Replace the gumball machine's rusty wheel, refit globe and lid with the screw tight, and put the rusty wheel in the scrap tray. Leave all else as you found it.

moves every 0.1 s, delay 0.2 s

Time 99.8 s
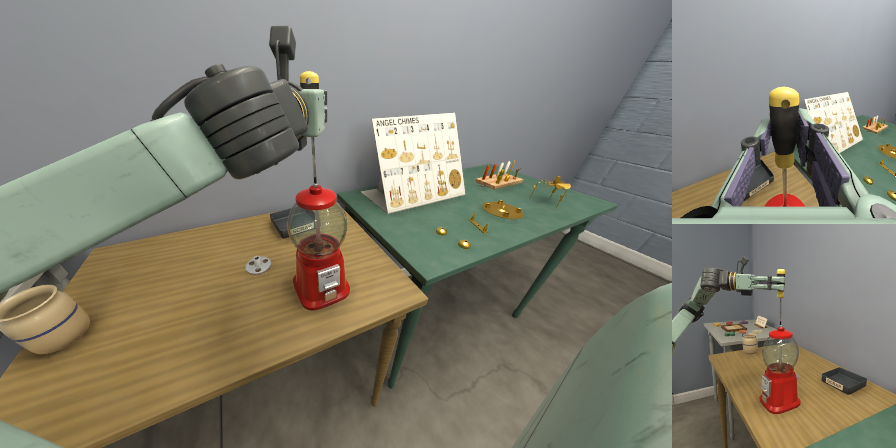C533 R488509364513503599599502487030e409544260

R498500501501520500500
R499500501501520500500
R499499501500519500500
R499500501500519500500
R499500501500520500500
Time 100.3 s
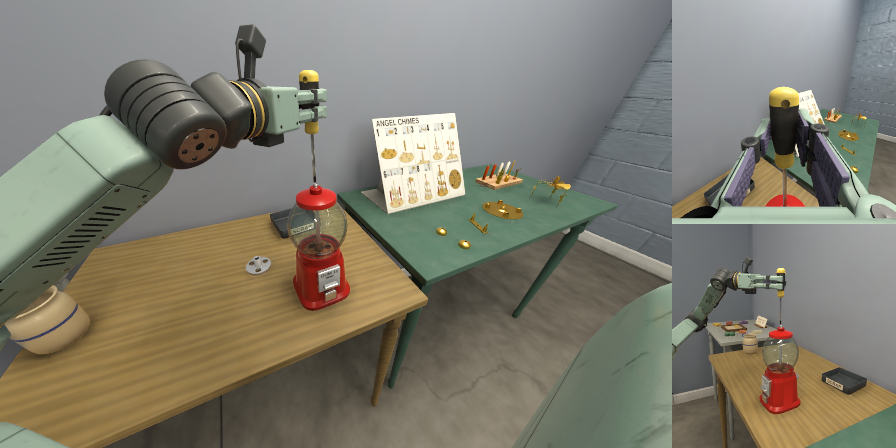C533 R487509364545503589589501455030e404560262

R499500501500519500500
R500500501500519500500
R500501501501519500500
R500501501501519500500
R500500501500519500500
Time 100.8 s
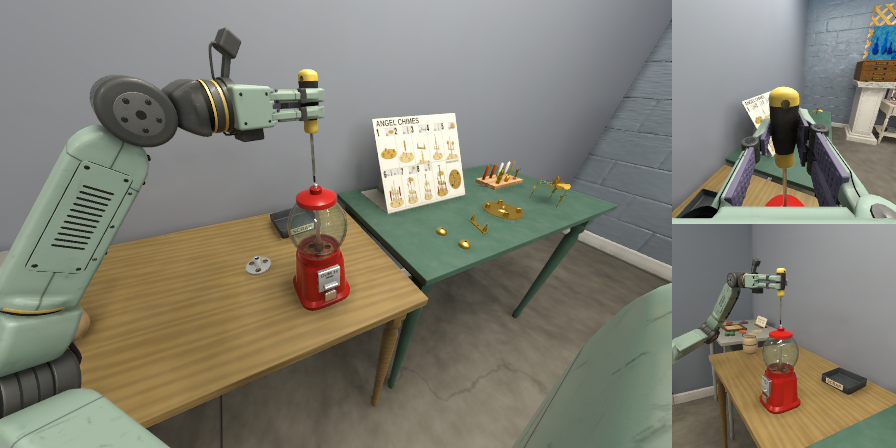C533 R486509365574503568568501426030e406576276

R500500501500519501500
R500500501500519501500
R500500502500519500500
R500500502500519500500
R500500501500519500500
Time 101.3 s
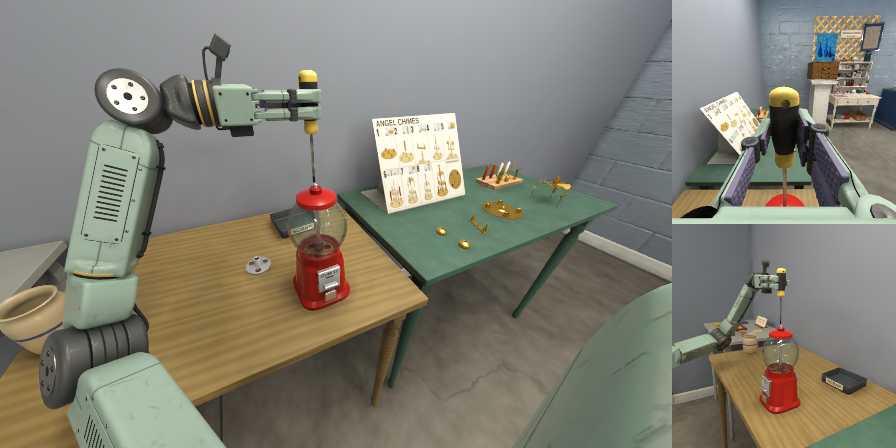C533 R486509365592503538538502407030e414583292

R501499501500519500500
R501500501500519500500
R501500501500519500500
R501500501500518500500
R502500501500515500500
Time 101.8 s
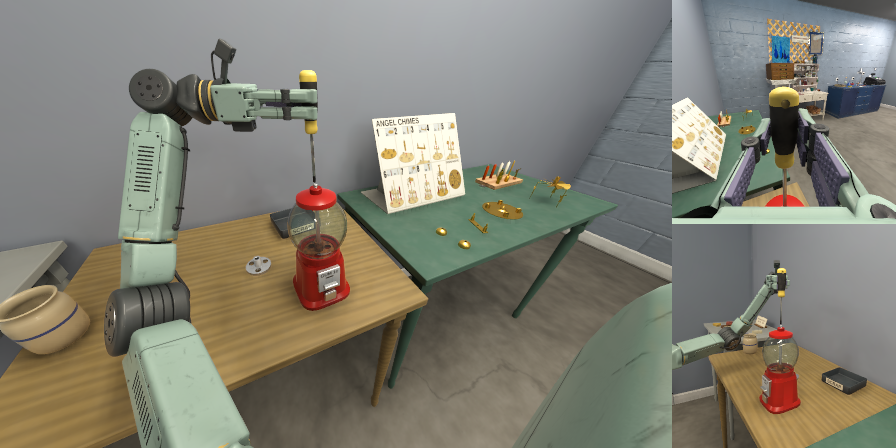C533 R486509366600502503503502400030e424579306

R501501501500512500500
R501501501500507500500
hold
R500500499
hold
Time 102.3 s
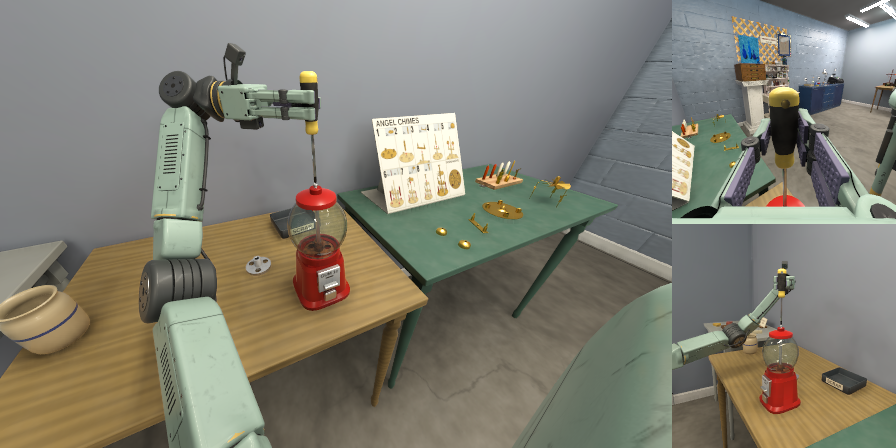C533 R486509366598502481481502402030e434572314

hold
R501504501
R501506501500499500500
R500505500500492500500
R500503499500484500500
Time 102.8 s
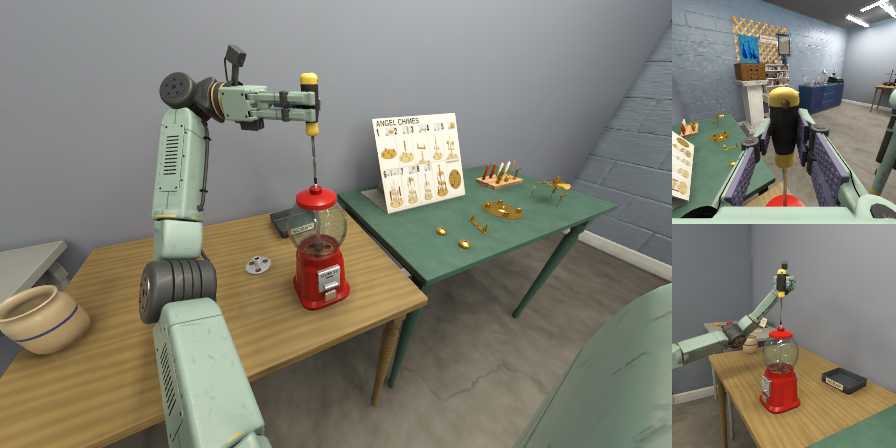C533 R486510366598502482482502402030e434573314

R499502499500480500500
R500502500499480501500
R500502500499479501500
R500502500500479501500
R500502499500479501500
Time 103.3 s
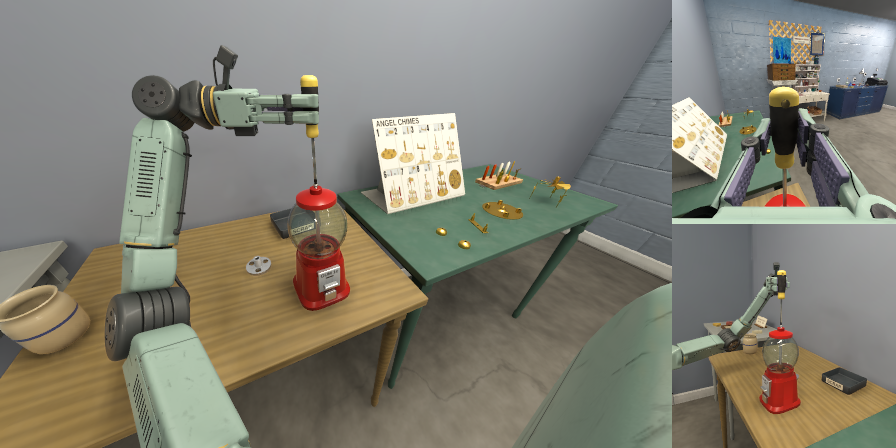C533 R486511366599502511511502401030e424581306

R499502499499480501500e482505475
R499502499499480501500
R500502499499480501500
R501502499499479501500
R501502499499479501500
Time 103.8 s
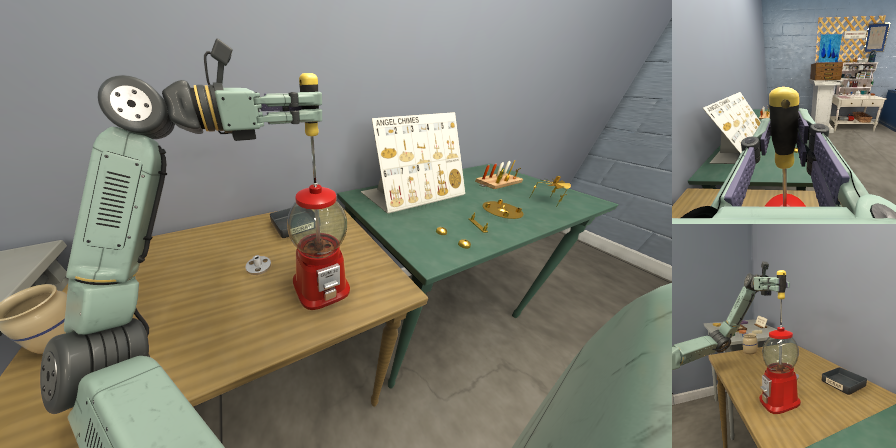C533 R486510365588502547547502412030e413585292

R500502499499480500500
R500502499499480500500
R501502499499480501500
R502502499499480501500
R501502499499479501500e499456465
